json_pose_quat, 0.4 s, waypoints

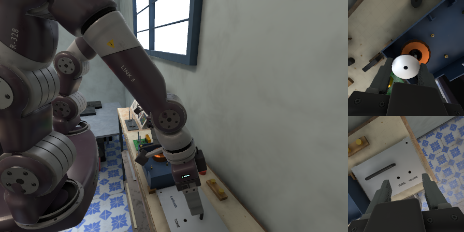R 370 -291 1006, 29 -10 -95, -31 -95 1, 62. L 405 83 954, 13 -3 -99, -74 -66 -8, 52. Base. Camera 196 -556 1336, 36 85 -38, 93 -37 5
{"right": {"position": [0.370, -0.291, 1.006], "rotation": [0.027, 0.975, -0.156, 0.154], "gripper": 0.062}, "left": {"position": [0.405, 0.083, 0.954], "rotation": [0.012, -0.910, 0.410, -0.068], "gripper": 0.052}, "base": [0.000, 0.000, 0.000]}

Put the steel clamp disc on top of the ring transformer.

{"right": {"rotation": [0.029, 0.976, -0.151, 0.152]}, "left": {"position": [0.400, 0.058, 0.937], "rotation": [-0.005, -0.882, 0.471, 0.000], "gripper": 0.046}}
